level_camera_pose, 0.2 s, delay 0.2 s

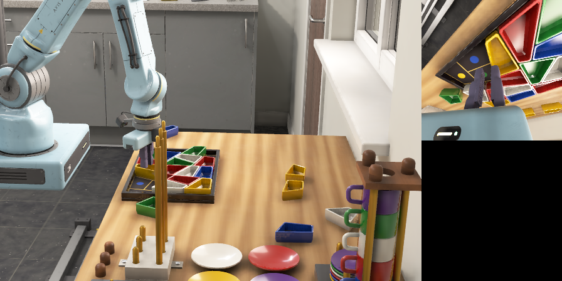R -149 619 1638, 1 100 2, 47 -2 88, 13. Base. Camera 678, 0 33 95, 100 -1 0
R463655659501600502547498588013 B500500500

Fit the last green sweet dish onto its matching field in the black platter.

R465654639501600501547499588013
